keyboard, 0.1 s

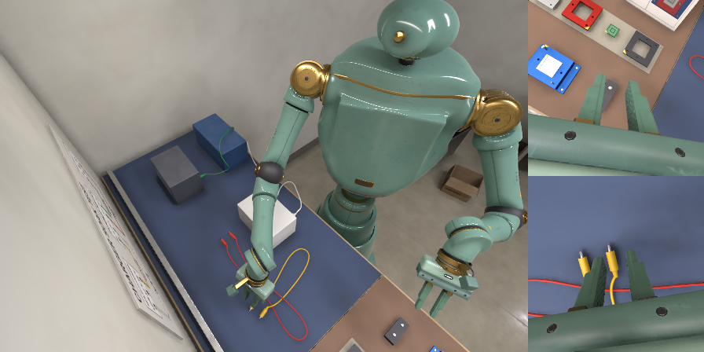R -75 927 257, -19 95 -23, -78 0 63, 24. L 379 763 188, -33 76 -55, -86 -1 51, 24. Base. Camera 1778, -3 77 63, 100 3 0

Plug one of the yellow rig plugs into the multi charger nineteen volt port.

R> d5 f8 s1 q1
